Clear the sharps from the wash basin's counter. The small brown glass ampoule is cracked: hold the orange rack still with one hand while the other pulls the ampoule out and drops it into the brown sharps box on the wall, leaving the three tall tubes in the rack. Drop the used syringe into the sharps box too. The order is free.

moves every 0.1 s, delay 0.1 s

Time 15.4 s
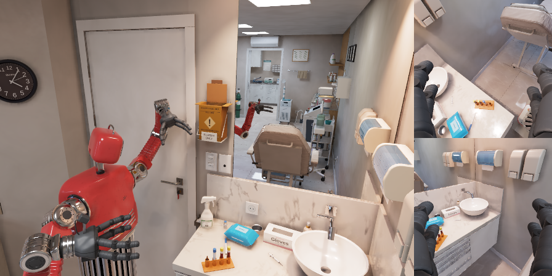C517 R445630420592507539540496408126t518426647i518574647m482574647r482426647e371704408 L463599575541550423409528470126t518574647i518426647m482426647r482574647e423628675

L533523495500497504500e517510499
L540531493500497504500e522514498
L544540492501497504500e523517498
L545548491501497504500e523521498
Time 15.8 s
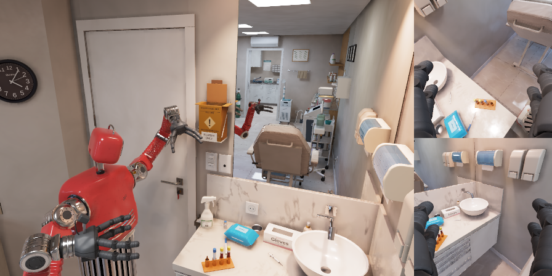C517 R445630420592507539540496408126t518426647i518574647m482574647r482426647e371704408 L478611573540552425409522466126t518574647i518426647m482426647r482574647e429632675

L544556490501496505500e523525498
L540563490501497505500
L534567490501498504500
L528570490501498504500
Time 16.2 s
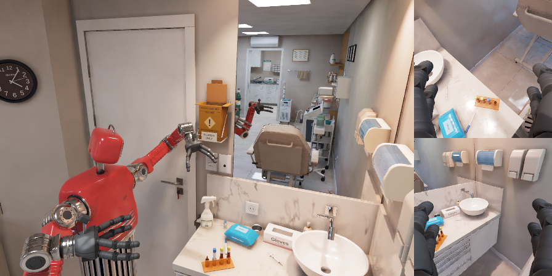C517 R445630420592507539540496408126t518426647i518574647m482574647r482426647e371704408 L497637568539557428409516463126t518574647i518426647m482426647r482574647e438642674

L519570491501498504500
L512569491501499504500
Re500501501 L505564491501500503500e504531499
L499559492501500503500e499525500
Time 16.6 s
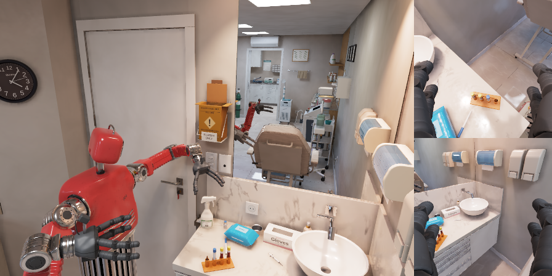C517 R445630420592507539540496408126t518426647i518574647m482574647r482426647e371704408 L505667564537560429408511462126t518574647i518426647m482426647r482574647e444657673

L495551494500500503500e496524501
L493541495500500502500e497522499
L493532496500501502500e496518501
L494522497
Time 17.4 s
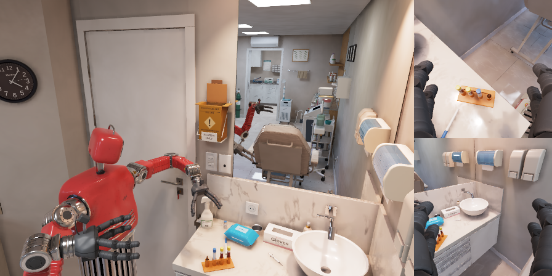C517 R445630420592507539540496408126t518426647i518574647m482574647r482426647e371704408 L501694560533562429407507463126t518574647i518426647m482426647r482574647e442671673

hold
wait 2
L499498501
L499497501
hold
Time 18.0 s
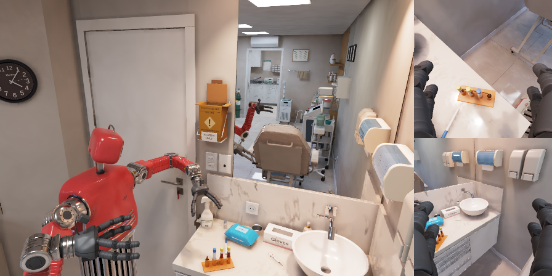C517 R445630420592507539540496408126t518426647i518574647m482574647r482426647e371704408 L501694561533562429407507463126t518574647i518426647m482426647r482574647e442671673

L499498500
hold
hold
hold
Le500515497
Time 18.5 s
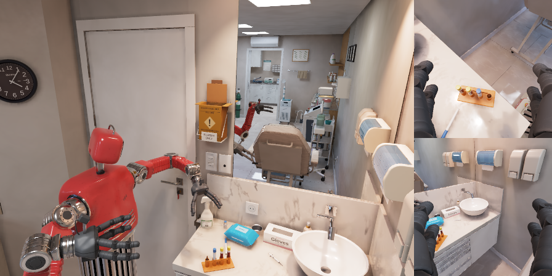C517 R445630420592507539540496408126t518426647i518574647m482574647r482426647e371704408 L501693561533562429407507463126t518574647i518426647m482426647r482574647e442671673

Le501529493
Le502535490
Le502535488
Le502535486
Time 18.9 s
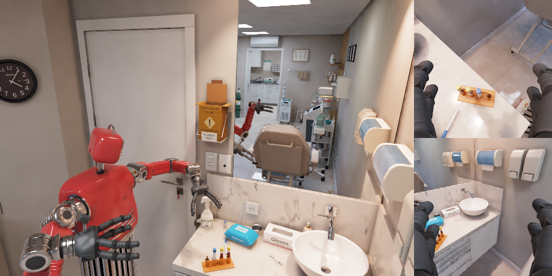C517 R445630420592507539540496408126t518426647i518574647m482574647r482426647e371704408 L501693561533562429407507463126t518574647i518426647m482426647r482574647e442681670

Le503536483
Le503535481
Le503534479
Le503532477
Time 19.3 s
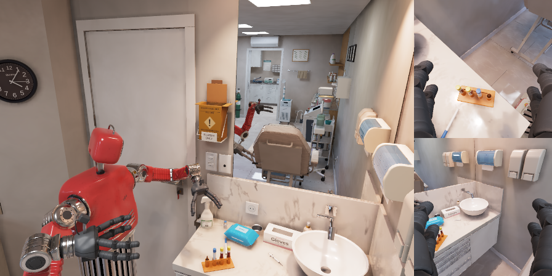C517 R445630420592507539540496408126t518426647i518574647m482574647r482426647e371704408 L501694561533562429407507463126t518574647i518426647m482426647r482574647e443696663

Le504531475
Le504530473
Le504528472
Le504525471
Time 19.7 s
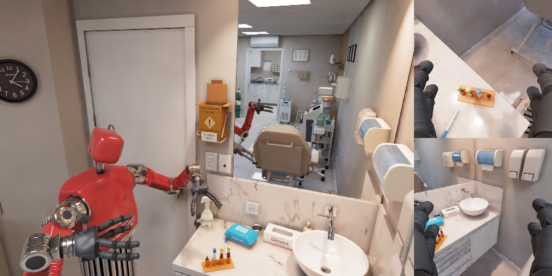C517 R445630420592507539540496408126t518426647i518574647m482574647r482426647e371704408 L501694561533562429407507463126t518574647i518426647m482426647r482574647e444710653

Le503517479
hold
hold
R499499501
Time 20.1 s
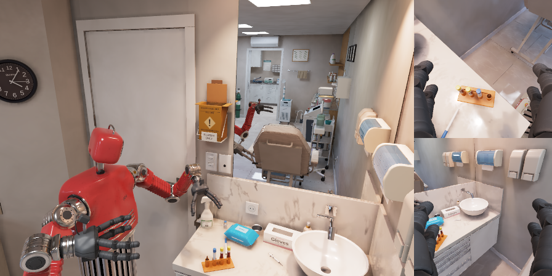C517 R445630420592507539540496408126t518426647i518574647m482574647r482426647e371704408 L501693561533562429407507463126t518574647i518426647m482426647r482574647e445718644

R499503500e491503497 L499503500e499496511
R499511500e483508495 L500511500e497496520
R499518500e483515495 L499518500e496500521
R500523501e484520497 L499524500e495505519
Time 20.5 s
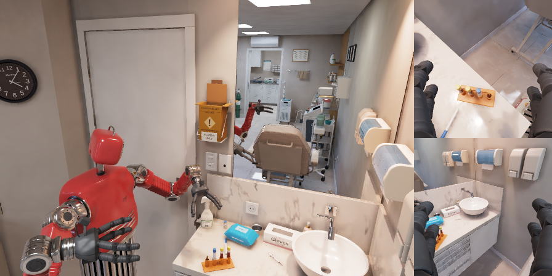C517 R445633420592507539540496408126t518426647i518574647m482574647r482426647e367706407 L501696561533562429407507463126t518574647i518426647m482426647r482574647e445716648

R500524500e487521498 L500525500e495509515
R500523500e490521499 L500522501e497510511
R499520500e493519498 L500519501e499511509
R499519500e494518497 L499519500e500512508
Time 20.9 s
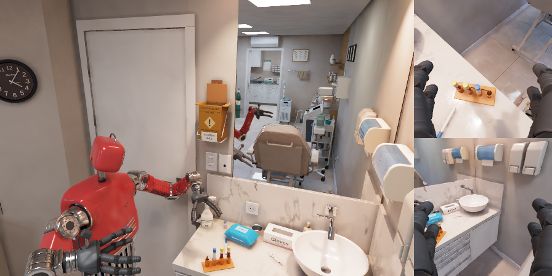C517 R445644420592507539540496408126t518426647i518574647m482574647r482426647e361715406 L501707561533562429407507463126t518574647i518426647m482426647r482574647e443720655

R499521500e494520498 L499521500e499513508
R500520500e495519497 L500520500e500512507
R500519501e495518497 L500519501e500511507
R499516501e495516496 L499516501e502510507
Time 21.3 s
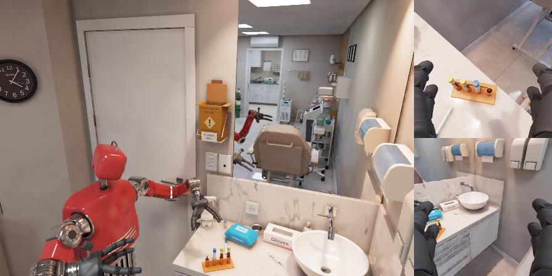C517 R445653420592507539540496408126t518426647i518574647m482574647r482426647e359723405 L501716561533562429407507463126t518574647i518426647m482426647r482574647e443725659

R498509501e495509495 L499509500e503505507
Re496502497 Le502498505
hold
hold
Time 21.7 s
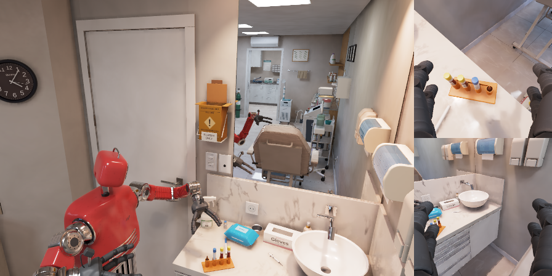C517 R445657421592507539540496408126t518426647i518574647m482574647r482426647e357727403 L501721561533562429407507463126t518574647i518426647m482426647r482574647e444727662

hold
hold
R507502512500501503500t500502500i500498500m500498500r500502500 L499504502500499501500t500498500i500503500m500503500r500497500
R514506526500501507500t500506500i500494500m500494500r500506500 L499509504500498501500t500494500i500506500m500506500r500494500
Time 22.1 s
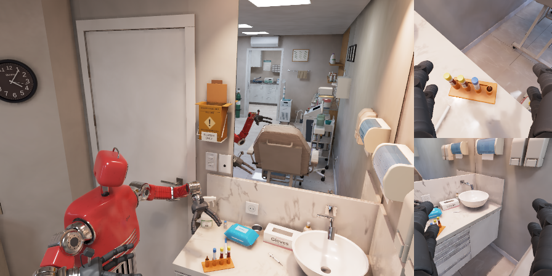C517 R445658420592507539540496408126t518426647i518574647m482574647r482426647e357727403 L501721561533562429407507463126t518574647i518426647m482426647r482574647e444727662

R520508537499501510500t500509500i500491500m500491500r500509500 L500511505500497501500t500491500i500509500m500509500r500491500
R524510543499502512500t500510500i500490500m500490500r500510500 L500511504500497501500t500489500i500510500m500510500r500490500
R525512543499502512500t500510500i500490500m500490500r500510500e510466487 L499511503500497501500t500490500i500510500m500510500r500490500
R525514543500502511500t500507500i500489500m500489500r500511500e529477493 L499511504t500493500i500511500m500511500r500489500
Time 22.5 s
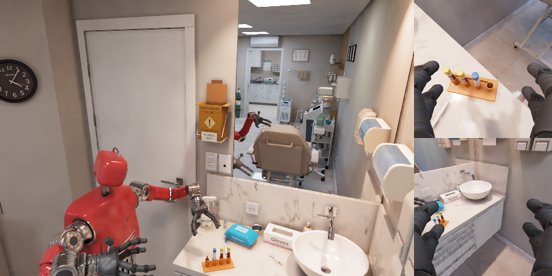C517 R454662435591520537538501407113t518435647i518565647m482565647r482435647e356717398 L501726562535562430409505459113t518565647i518435647m482435647r482565647e440730662

R525515543500501511500t500506500i500489500m500489500r500511500e543486498 L500511504500498501500t500495500i500511500m500511500r500489500
R526517545500501511500t500505500i500489500m500489500r500511500e552489503 L501511504500497501500t500495500i500511500m500511500r500489500
R526518545499502511500t500506500i500489500m500489500r500511500e557491508 L500511504501497501500t500494500i500511500m500511500r500489500
R526519546499502511500t500507500i500489500m500489500r500511500 L499511504500497501500t500493500i500511500m500511500r500489500
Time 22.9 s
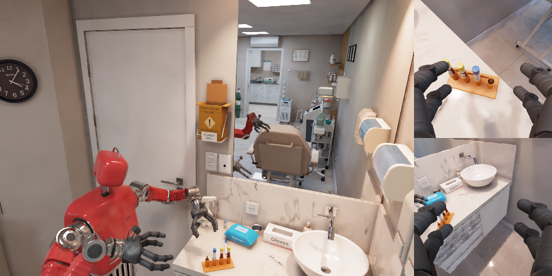C517 R465669453587536535535507407092t518444647i518552647m482552647r482448647e372709397 L501731564537563431410504456092t518556647i518448647m482448647r482552647e436733662

R526519545500501511500t500508500i500489500m500489500r500511500 L499512504500497501500t500492500i500511500m500511500r500489500
R526520543500501511500t500508500i500489500m500489500r500511500 L499512504500497501500t500492500i500512500m500512500r500488500
R525522543500502510500t500509500i500488500m500488500r500512500 L499511504t500491500i500512500m500512500r500488500
R524522543500502510500t500509500i500488500m500488500r500512500 L500511504500498501500t500491500i500512500m500512500r500488500
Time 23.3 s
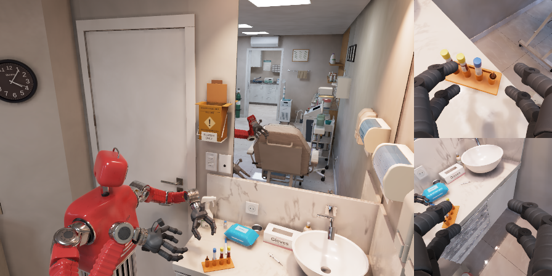C517 R477679472580550533531512406070t518453647i518539647m482539647r482461647e397706404 L501736566539564433412503452070t518547647i518461647m482461647r482539647e432736661

R525522542500501509500t500508500i500488500m500488500r500511500 L500510504500497501500t500491500i500512500m500512500r500488500
R499500500500500500500t500509500i500495500m500495500r500505500 L497494497500501499500t500491500i500506500m500506500r500494500
Rt500510500i500496500m500496500r500505500 Lt500490500i500506500m500506500r500494500
R501499502t500511500 L501495500t500489500
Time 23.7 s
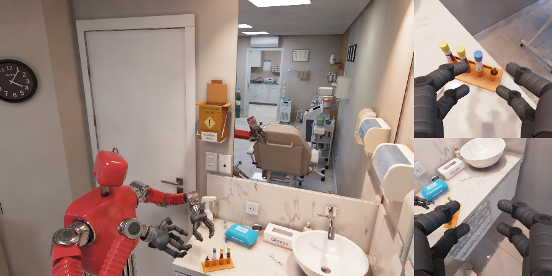C517 R480682477579553532529513405047t518463647i518527647m482527647r482473647e403706407 L501739566539564434413503451046t518536647i518474647m482474647r482526647e429737661

Rt500502499i500495499m500495499r500505499 Lt500495500i500502500m500502500r500498500
Rt500503499i500493498m500493498r500506498 Lt500496499i500507498m500507498r500493498
Rt500503500i500499500m500499500r500500499e496495496 Lt500491497i500515495m500515495r500485495
Ri500502500m500502500r500498500e489484490 Lt500496500i500499500m500499500r500501500
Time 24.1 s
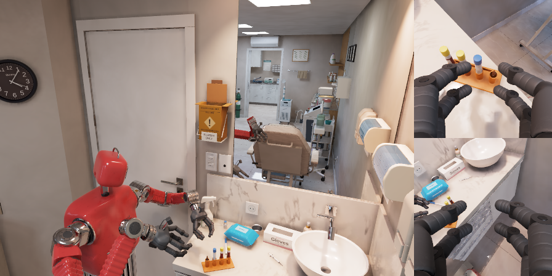C517 R480682478579553532529513405036t518471646i518523646m482523646r482477646e403706407 L501738566539563433412503452034t518527647i518477647m482477647r482523647e430737661

Re484476486 Lt500495499i500503499m500503499r500497499
Re482472486 Lt500502502i500491503m500491503r500509503
Re483473488
Re484474490
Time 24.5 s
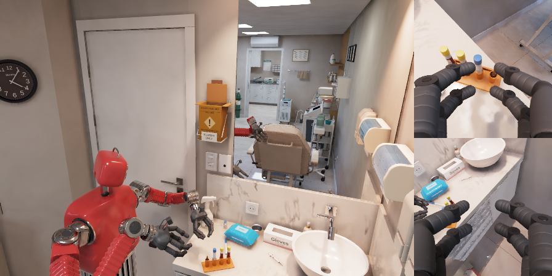C517 R480682477579553532529513405033t518475647i518524646m482524646r482476646e397697402 L501738566539563433412503452023t518521646i518482645m482482645r482518645e430737661

Re485474492 Li500498500m500498500r500502500
Re485474493
R499499500e486474495
Re487475496
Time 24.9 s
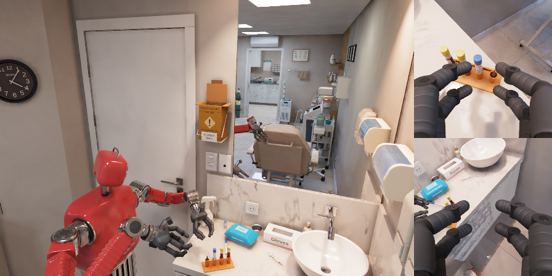C517 R480682478579553532529513405033t518475647i518524646m482524646r482476646e391685398 L501738566539563433413503452030t518523647i518477647m482477647r482523647e430737661

Re488477497 Le500501500
Re488478498
Re489476500
Re490477501
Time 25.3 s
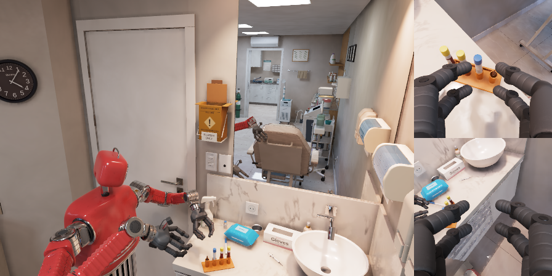C517 R480682478579553532529513405033t518475647i518525646m482525646r482476646e386675397 L501738566539563433413503452030t518523647i518477646m482477646r482523646e430737661

Re493484501
hold
hold
hold
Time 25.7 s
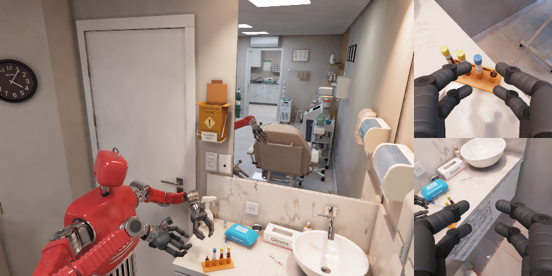C517 R480682478579553532530513405033t518475647i518525646m482525646r482476646e383668397 L501738566539563433413503452030t518523647i518477646m482477646r482523646e430737661

R503499514499500503500 L499503502500499501500t500496499i500503500m500503500r500497500
R506499529499500505500e530484514 L499507503500498501500t500494499i500506499m500506499r500494499
R511500542498501506500 L500509504500498501500t500484494i500521492m500521492r500479492
R514502546498501507500 L500508504500498501500t500499500i500501500m500501500r500499500
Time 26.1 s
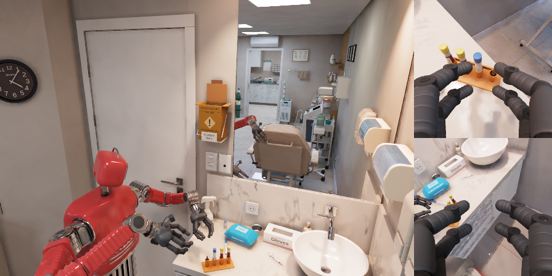C517 R481682484576556532529514405033t518475647i518525646m482525646r482476646e389665400 L501740566539564434413502450025t518520647i518479646m482479646r482521646e429737661

R516506547498501507500 L500508503500498501500i500497502m500497502r500503502
R518510547499502507500e547485537 L500509503500498501500t500507503i500491504m500491504
R520515544500502507500e542490538 L500509504500498500500
R521518542500502507500 L499508504501498500500
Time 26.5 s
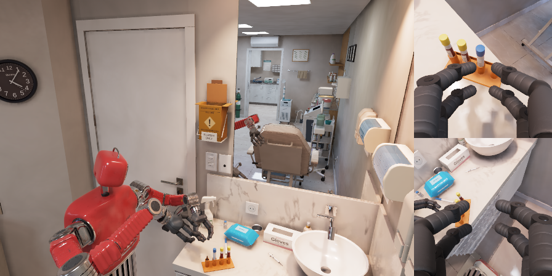C517 R489686504570565529525514404033t518475647i518525646m482525646r482476646e410658414 L501744568540565435415501448020t518518646i518482646m482482646r482518646e426739661

R523523539500502506500 L499508503501498501500
R524524536501502505500 L500508503500498501500
R525527535501502505500 L499508503500498501500
R525529534501502505500 L499507503500498501500
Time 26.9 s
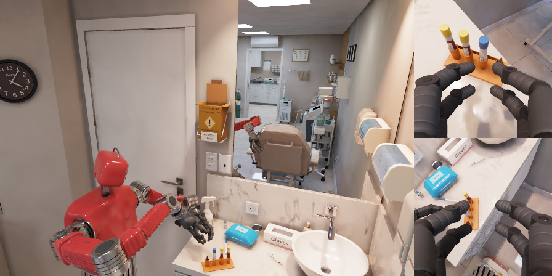C517 R499696521564572527521517404033t518475647i518525646m482525646r482476646e426658430 L501748569542565437416501445021t518519647i518481646m482481646r482519647e423741660

R525530531502502504500 L499507502500498500500
R525531529502503504500 L499506502500498500500
R525531528502503504500e519517534
R525532529502502504500e517518535
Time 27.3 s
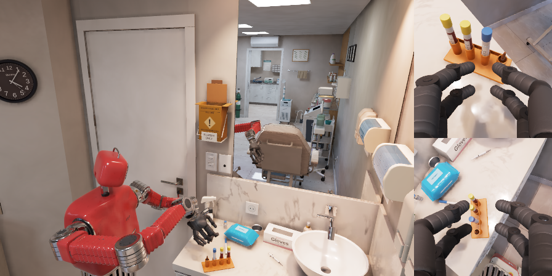C517 R510710534560576526516520403033t518475647i518525646m482525646r482476646e438665446 L501752570543566438418500443021t518519647i518481646m482481646r482519647e420742660

R525533529503502504500
R524532526503502503500 L500500500
R523529524502502502500
R520526522502502502500
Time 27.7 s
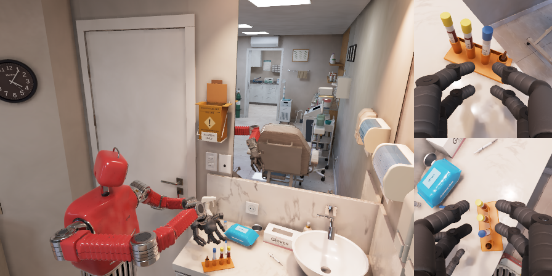C517 R521724547555579527511525404033t518475647i518525646m482525646r482476646e445674462 L501752571543566438418500443021t518519647i518481646m482481646r482519647e420742660

R515520517502501502500
R511513512502501501500 L499498500
R506506506
hold
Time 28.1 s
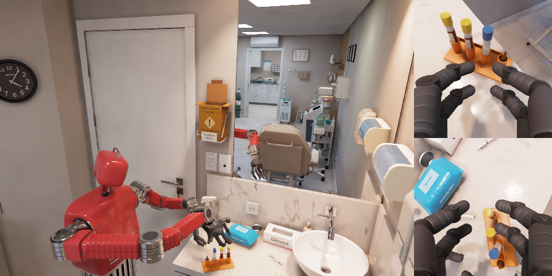C517 R528734554553580528508528404033t518475647i518525646m482525646r482476646e447682473 L501752571543566438418500443021t518519647i518481646m482481646r482519647e420742660

hold
hold
hold
hold
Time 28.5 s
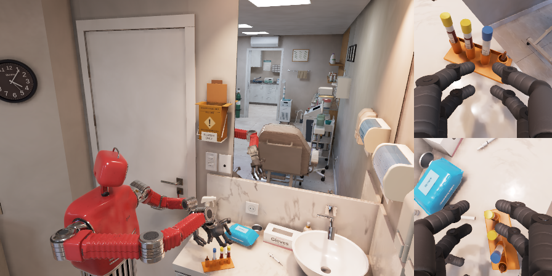C517 R529735555553580528508528404033t518475647i518525646m482525646r482476646e447682474 L501752571543566438418500443021t518519647i518481646m482481646r482519647e420742660

R499497500
hold
hold
hold
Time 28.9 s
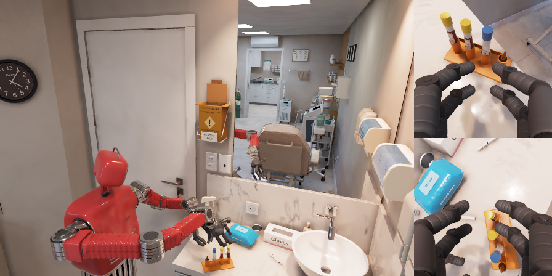C517 R529734555553580528508528404033t518475647i518525646m482525646r482476646e447682474 L501752571543566438418500443021t518519647i518481646m482481646r482519647e420742660

R501511502 L497505492
R502523503499500500500 L494511485
R503528504 L494513483
R504527502 L495512484
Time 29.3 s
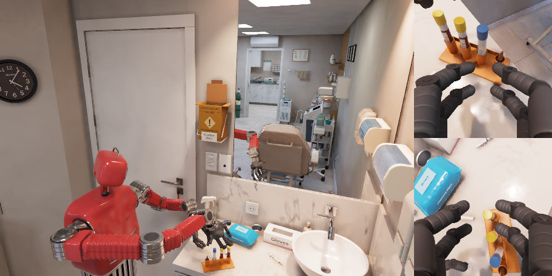C517 R529739555553580527508527404033t518475647i518525646m482525646r482476646e447685475 L500755567543566438418500443021t518519647i518481646m482481646r482519647e420744658

R503524501 L496511485
R503521500 L496510486
R503518499 L497508487
R503518498 L498507489
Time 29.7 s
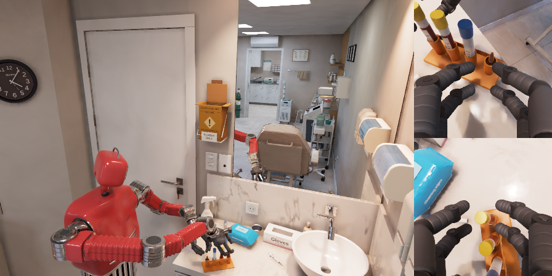C517 R531750556553580527508527404033t518475647i518525646m482525646r482476646e447691478 L498760561543566438418500443021t518519647i518481646m482481646r482519647e421748654

R503517497 L500506490
R503516498 L501504492
R503513500 L502503494
R502509502 L503503495
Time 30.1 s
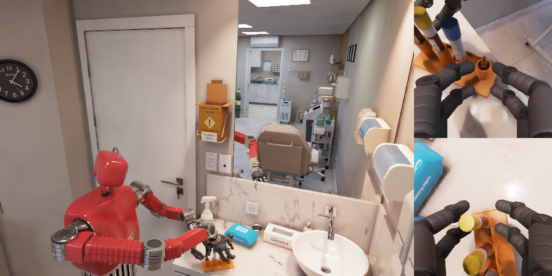C517 R533758555553580527508527404033t518475647i518525646m482525646r482476646e447696479 L498763556543566438418500443021t518519647i518481646m482481646r482519647e422751651

R502507503 L503503494
R503506502 L503502494
R501503501
hold
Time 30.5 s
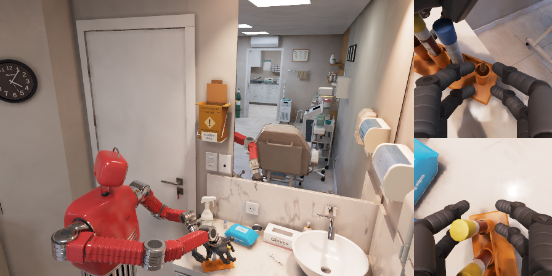C517 R534763556553580527508527404033t518475647i518525646m482525646r482476646e447699482 L500765554543566438418500443021t518519647i518481646m482481646r482519647e423752648

hold
hold
Rt500502499i500499500m500499500r500501500 Lt500498500i500501500m500501500r500498500
Rt500506499i500496500m500496500r500504500 Lt500499500
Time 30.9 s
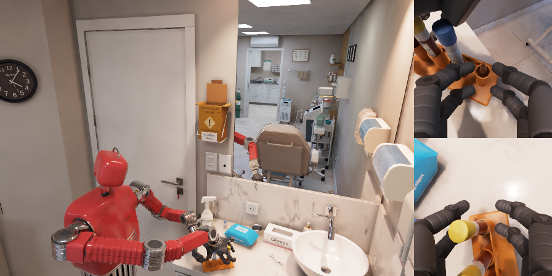C517 R534763556553580527508527404033t518475647i518525646m482525646r482476646e447699482 L500765554543566438418500443021t518519647i518481646m482481646r482519647e423753648

Rt500505500 Lt500495498i500507498m500507498r500492497
Rt500504500i500496500m500496500r500504500 Lt500499500i500501500m500501500r500498500
Rt500504500i500496500m500496500r500504500 Lt500499500i500501500m500501500r500498500
Rt500504500i500496500m500496500r500504500 Lt500495499i500507498m500507498r500492498
